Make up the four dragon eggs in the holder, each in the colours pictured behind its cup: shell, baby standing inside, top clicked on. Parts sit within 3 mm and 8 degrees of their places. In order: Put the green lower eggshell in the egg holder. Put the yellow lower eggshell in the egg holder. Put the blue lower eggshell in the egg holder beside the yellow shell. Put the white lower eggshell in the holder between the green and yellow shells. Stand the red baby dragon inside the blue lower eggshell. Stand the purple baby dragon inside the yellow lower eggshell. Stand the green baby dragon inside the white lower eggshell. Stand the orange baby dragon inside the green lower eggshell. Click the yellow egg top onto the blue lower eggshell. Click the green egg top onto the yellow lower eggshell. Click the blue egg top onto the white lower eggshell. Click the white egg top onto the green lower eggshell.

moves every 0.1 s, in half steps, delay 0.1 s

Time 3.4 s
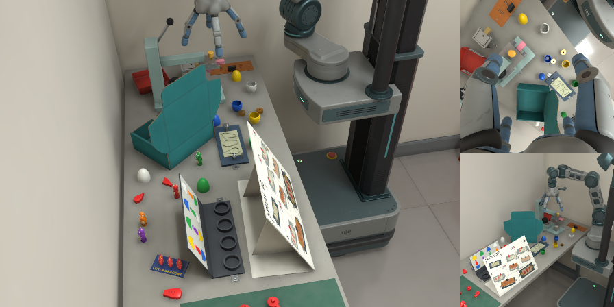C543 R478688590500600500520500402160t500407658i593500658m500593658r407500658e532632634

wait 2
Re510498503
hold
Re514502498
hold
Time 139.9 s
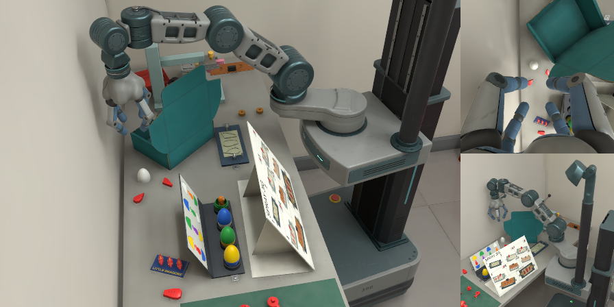C543 R424707506503600506585501447054t500464657i536500657m500536657r463500658e483656534

R492614513507494495500
R495616505504494497500
R497612506504494497500
R498594504504494497500
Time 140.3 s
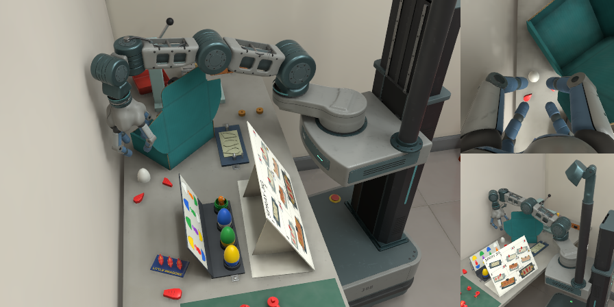C543 R423730508506599511587500450054t500464657i536500657m500536657r463500658e476677536

R500572500
R500540498502498498500
hold
R498516502
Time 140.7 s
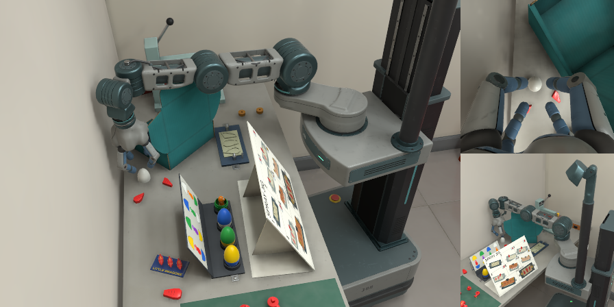C543 R423741509506599514588501453054t500464657i536500657m500536657r463500658e475686535

hold
hold
R500542498
R499566494
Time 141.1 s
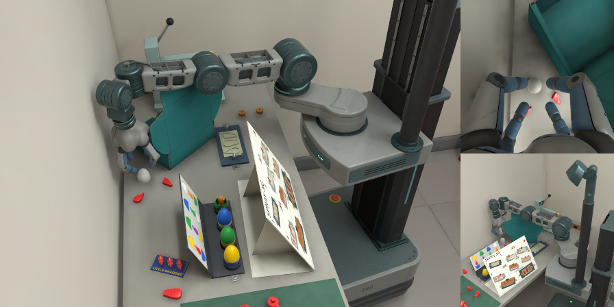C543 R422743509507599514588500452054t500464657i536500657m500536657r463500658e475689536

R501566494
R500546498t500503500i497500500m500497500r504500500
R500528502t500503499i496500499m500495498r506500498e496524500
R500520502t500503500i498500500m500497500r503500500e494512499
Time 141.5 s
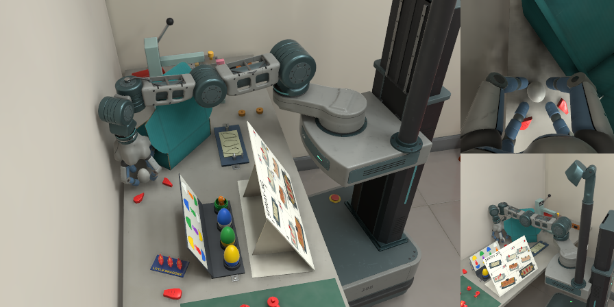C543 R422755508508599514588500453051t500465657i535500657m500535657r465500658e474698535

Rt500503499i495500499m500494498r506500498
Rt500507498i489500497m500489497r510500497
R502506502t500508498i488500496m500487496r512500497
Rt500509497i486500495m500486495r514500495
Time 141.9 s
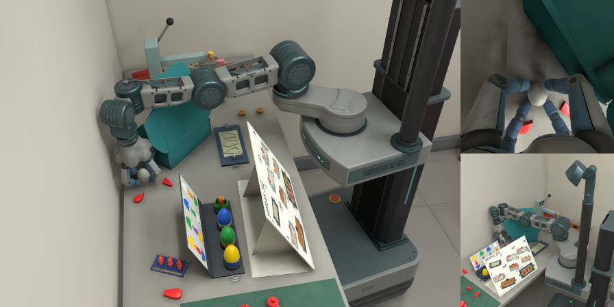C543 R422756508507599513588500453037t500471655i527500655m500527655r473500655e473698535

Rt500507498m500489496
hold
Rr511500496
Rt500505498
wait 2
R500476500
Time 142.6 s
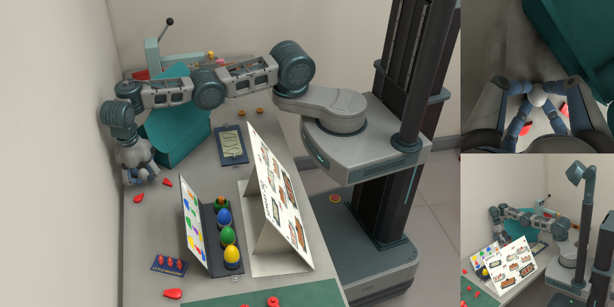C543 R422757508508599514588500453032t500473655i526500655m500524655r475500655e473698535

R500446500
R502416498i489500495
R505400495r511500495
R505392493
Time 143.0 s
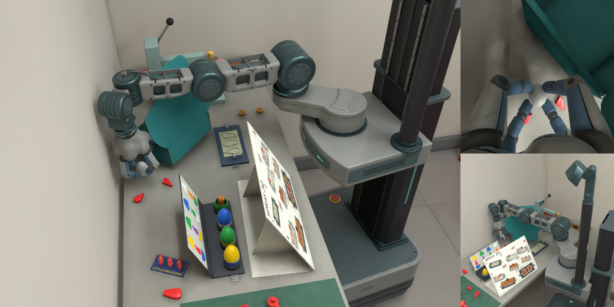C543 R423744508507599514588500453032t500473655i526500655m500524655r475500655e474684535

R505392493
R507392491
R509392489
R512392485500502500500
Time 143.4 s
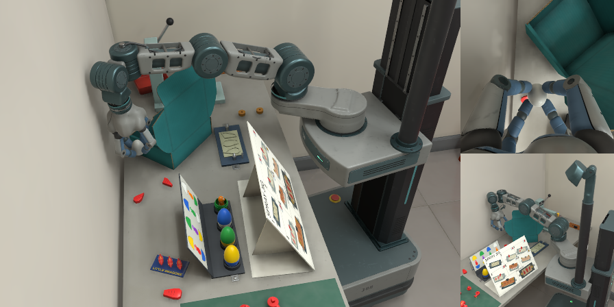C543 R424721506507599514588500453032t500473655i526500655m500524655r475500655e478663531

R514398482
R519414476502504500500
R526434471502504500500
R536464466
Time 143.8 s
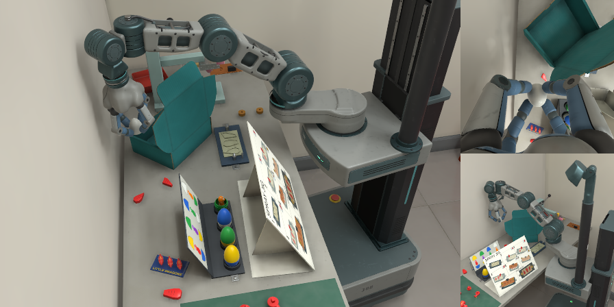C543 R427702502508599513587500451032t500473655i526500655m500524655r475500655e485652523

R547490461500504500500i490500496
R566512458500504500500
R580528455500504500500
R590538456500504500500
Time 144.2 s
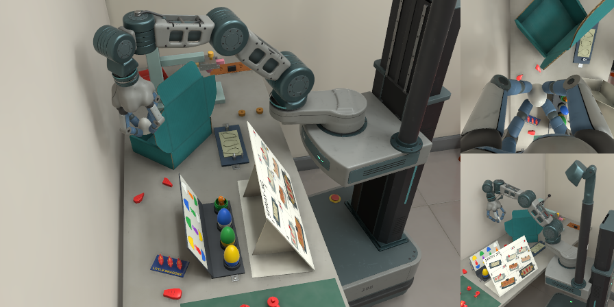C543 R439700493507599514586501449032t500473655i526500655m500524655r475500655e492646524

R592546459498506498500
R591550461498506498500
R591552465e530528516
R591556467498504498500e537534513
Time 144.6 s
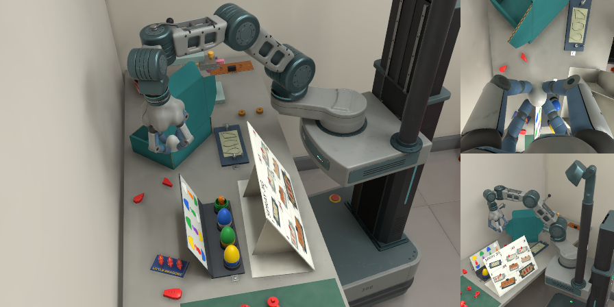C543 R458709485507599514584501445032t500473655i526500655m500524655r475500655e498650527

R589560466
R583564466498504498500
R574568469
R558562473500504498500
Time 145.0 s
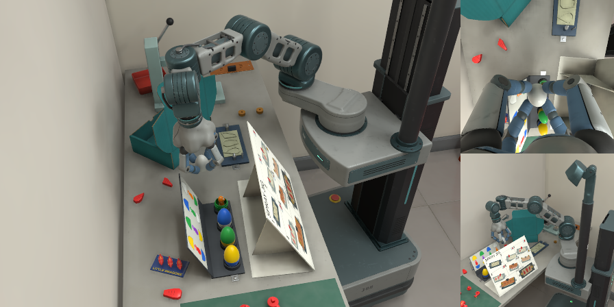C543 R475722478508599513582501443032t500473655i526500655m500524655r475500655e506660527

R539552479
R518530488
hold
hold
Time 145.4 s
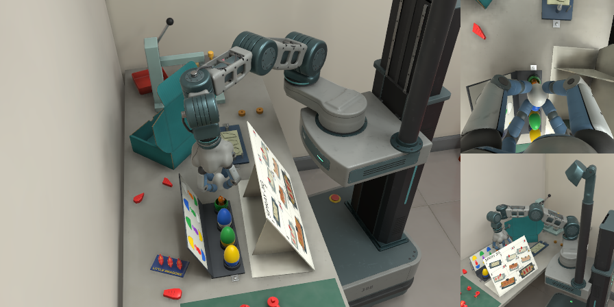C543 R482730474509599513582501442032t500473655i526500655m500524655r475500655e508666525

R500520500
R502542498
R500554498
R500554498
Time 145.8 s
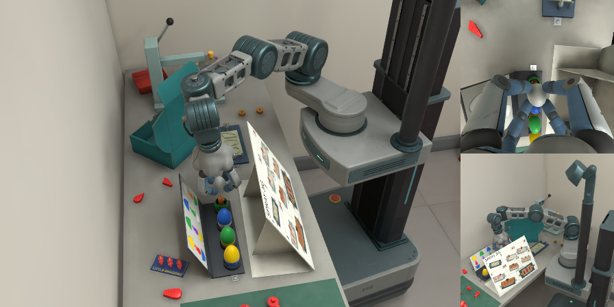C543 R483736474509599513582500442032t500473655i526500655m500524655r475500655e507673525

R500550500
R500540500
R500528502r512501494
R500518500
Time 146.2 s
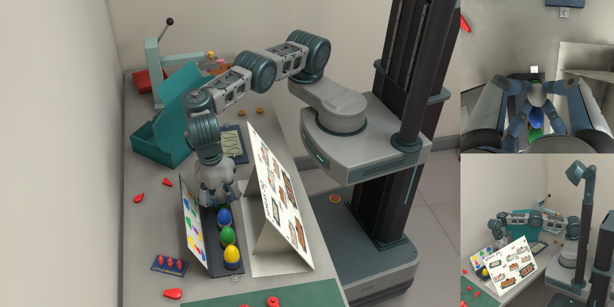C543 R482746474509599513582500442032t500473655i526500655m500524655r475500655e507681525

R500512500
R500508500
R500508500
R500512500
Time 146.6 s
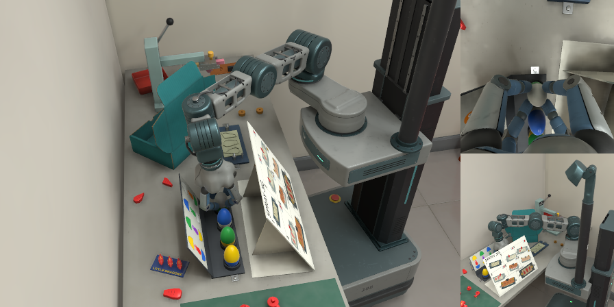C543 R482748474509599513582500442032t500473655i526500655m500524655r476500655e507683525

R500518500
R500520502i489501496r511501495
R500526502r511501495
R500530502i489500495r510500496
